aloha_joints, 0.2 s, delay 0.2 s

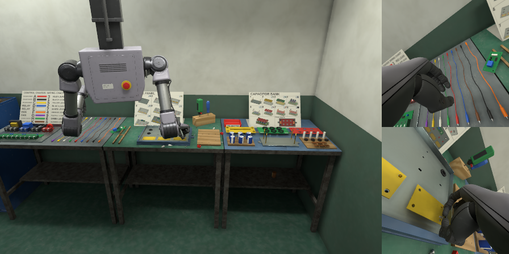R joints -32 4 107 -41 -56 45, 256 -395 818, -14 -34 -93, 86 -50 5, 0, tips 16 37 108, 22 55 109, 5 44 67, -12 41 60, -27 39 55. L joints 3 12 125 10 -90 6, 460 309 1008, 0 0 -100, -100 0 0, 19, tips 15 -30 124, 22 -63 125, 5 -64 125, -12 -63 122, -32 -65 109. Torso joints 552. Base. Camera -1302 -136 1599, 90 -18 -40, -20 -98 -1
[0.046, 0.203, 2.174, 0.167, -1.567, 0.111, 0.19, 0.015, -0.030, 0.124, 0.022, -0.063, 0.125, 0.005, -0.064, 0.125, -0.012, -0.063, 0.122, -0.032, -0.065, 0.109, -0.558, 0.077, 1.864, -0.715, -0.969, 0.779, 0.00, 0.016, 0.037, 0.108, 0.022, 0.055, 0.109, 0.005, 0.044, 0.067, -0.012, 0.041, 0.060, -0.027, 0.039, 0.055, 0.552, 0.000, 0.000, 0.000]

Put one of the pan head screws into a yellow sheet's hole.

[0.045, 0.203, 2.174, 0.167, -1.567, 0.112, 0.19, 0.015, -0.030, 0.125, 0.022, -0.063, 0.125, 0.005, -0.064, 0.125, -0.012, -0.062, 0.122, -0.032, -0.064, 0.109, -0.550, 0.074, 1.822, -0.776, -0.979, 0.771, 0.00, 0.016, 0.040, 0.107, 0.022, 0.052, 0.107, 0.005, 0.044, 0.067, -0.011, 0.041, 0.060, -0.027, 0.038, 0.055, 0.552, 0.000, 0.000, 0.000]
